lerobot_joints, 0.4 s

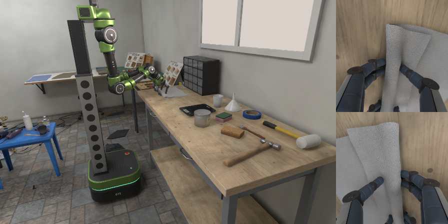R joints -26 -2 111 -23 -65 -150, 515 -65 22, 17 0 -99, -98 4 -17, 34, tips 0 -27 145, 12 25 147, -12 25 147. L joints -24 0 110 -19 -69 -154, 513 69 20, 9 0 -100, 100 3 9, 28, tips 0 24 146, 12 -21 147, -12 -22 147. Torso joints 688. Base. Camera -2 -1805 547, 28 89 -36, 95 -32 -3
{"right_j1.pos": -26.0, "right_j2.pos": -1.7, "right_j3.pos": 110.8, "right_j4.pos": -23.4, "right_j5.pos": -64.8, "right_j6.pos": -150.4, "right_grip.pos": 27, "right_thumb_x.pos": 0.0, "right_thumb_y.pos": -26.6, "right_thumb_z.pos": 145.3, "right_index_x.pos": 11.5, "right_index_y.pos": 25.1, "right_index_z.pos": 146.5, "right_middle_x.pos": -11.5, "right_middle_y.pos": 24.8, "right_middle_z.pos": 146.6, "left_j1.pos": -24.3, "left_j2.pos": 0.2, "left_j3.pos": 109.8, "left_j4.pos": -19.4, "left_j5.pos": -68.8, "left_j6.pos": -153.7, "left_grip.pos": 22, "left_thumb_x.pos": 0.0, "left_thumb_y.pos": 23.9, "left_thumb_z.pos": 145.9, "left_index_x.pos": 11.5, "left_index_y.pos": -21.1, "left_index_z.pos": 147.0, "left_middle_x.pos": -11.5, "left_middle_y.pos": -21.6, "left_middle_z.pos": 146.6, "t1.pos": 688.4, "forward.pos": 0.0, "left.pos": 0.0, "turn_left.pos": 0.0}

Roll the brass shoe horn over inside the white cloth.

{"right_j1.pos": -25.2, "right_j2.pos": 0.0, "right_j3.pos": 109.6, "right_j4.pos": -21.4, "right_j5.pos": -67.1, "right_j6.pos": -151.8, "right_grip.pos": 10, "right_thumb_x.pos": 0.0, "right_thumb_y.pos": -20.7, "right_thumb_z.pos": 145.4, "right_index_x.pos": 11.5, "right_index_y.pos": 17.9, "right_index_z.pos": 146.8, "right_middle_x.pos": -11.5, "right_middle_y.pos": 17.2, "right_middle_z.pos": 146.8, "left_j1.pos": -24.1, "left_j2.pos": 0.4, "left_j3.pos": 109.4, "left_j4.pos": -19.3, "left_j5.pos": -68.8, "left_j6.pos": -153.8, "left_grip.pos": 9, "left_thumb_x.pos": 0.0, "left_thumb_y.pos": 21.6, "left_thumb_z.pos": 145.1, "left_index_x.pos": 11.5, "left_index_y.pos": -15.2, "left_index_z.pos": 146.5, "left_middle_x.pos": -11.5, "left_middle_y.pos": -14.1, "left_middle_z.pos": 147.0, "t1.pos": 688.3, "forward.pos": 0.0, "left.pos": 0.0, "turn_left.pos": 0.0}
